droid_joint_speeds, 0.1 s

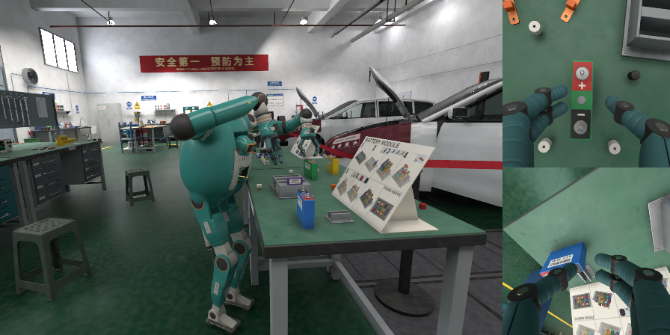R joints 62 83 -28 122 83 -97 -46, 444 -327 200, 32 -6 -94, -10 99 -10, 21, tips 0 -19 145, 12 18 147, -12 18 147. L joints 50 74 -22 120 -90 87 -94, 431 248 143, 19 -30 -94, -83 -55 0, 46, tips 0 32 146, 12 -31 147, -12 -31 147. Torso joints 470. Base. Camera 810 -1295 378, -43 88 -19, 90 43 -3

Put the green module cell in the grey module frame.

[-0.01, 0.01, 0.01, 0.00, 0.00, 0.01, -0.01, 0.83, 0.000, 0.000, 0.000, 0.000, 0.000, 0.000, 0.000, 0.000, 0.000, -0.20, -0.03, -0.06, -0.02, -0.19, -0.17, -0.05, 0.64, 0.000, 0.000, 0.000, 0.000, 0.000, 0.000, 0.000, 0.000, 0.000, 0.000, 0.000, 0.000, 0.00]
